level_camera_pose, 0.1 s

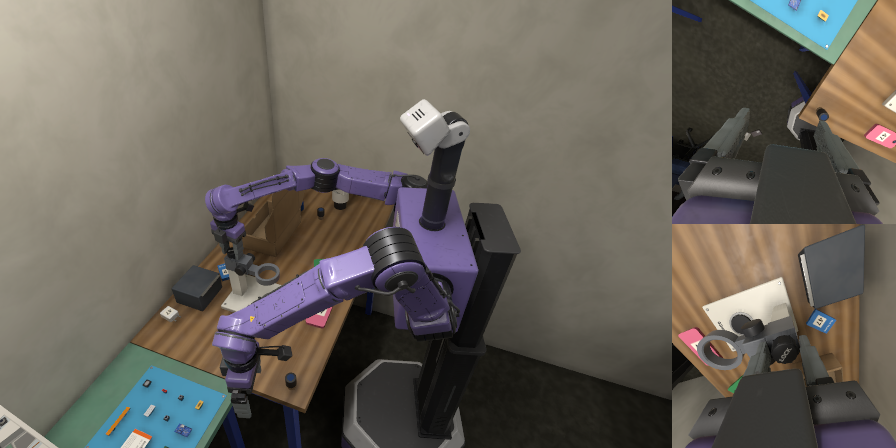R -315 876 924, -2 100 3, -88 -3 47, 43. L -179 857 454, 0 100 0, 6 0 100, 94. Base. Camera 1084, 1 63 77, 100 -2 0
R421719481498600503412497547043 L455714363500600500506500600094 B500500500

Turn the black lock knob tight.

R421719481499600504401500483043
